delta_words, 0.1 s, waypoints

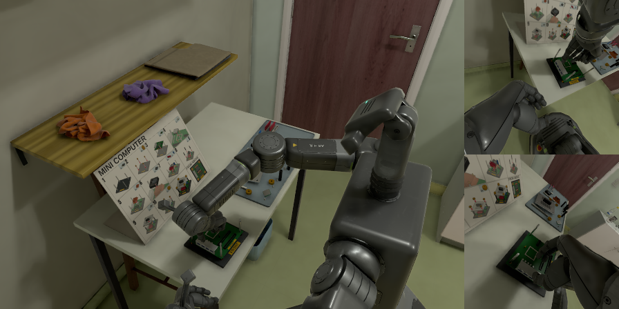R -79 901 703, -4 100 2, 48 0 88, 28, tips 15 25 124, 24 68 125, 7 68 125, -10 41 63, -22 40 56. L -60 896 488, 69 62 37, 68 -37 -63, 20, tips 15 -29 124, 21 -64 125, 4 -64 125, -12 -65 122, -27 -67 109. Base. Camera 990, 0 64 77, 100 0 0

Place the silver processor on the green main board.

R up 27 open 1t500500500i500500500m500500500r500500503l501500503 L near 1 tipaway 0 close 1t500500500i500500501m500500500r500499500l500500500 B500500500
